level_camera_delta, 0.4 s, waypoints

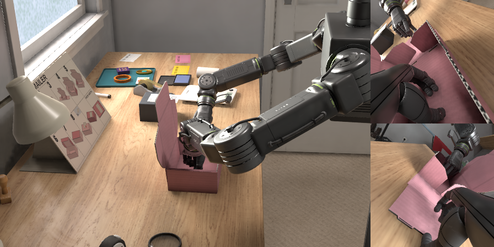R 53 835 1646, -5 97 -23, -19 -24 -95, 26, tips 13 13 91, 13 66 92, 5 37 62, -9 33 55, -18 33 50. L 22 822 1387, 0 99 -11, 3 -11 -99, 29, tips 12 -19 104, 20 -60 105, 5 -60 105, -8 -34 56, -18 -33 50. Base. Camera 1590, -1 43 90, 100 2 0

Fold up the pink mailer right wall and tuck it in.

R498500496500500500498t501502499i500500500m500500500r500500501l500500500 L502515497496500500508t500500500i503485501m500500500r500500499l500500500 B500500500
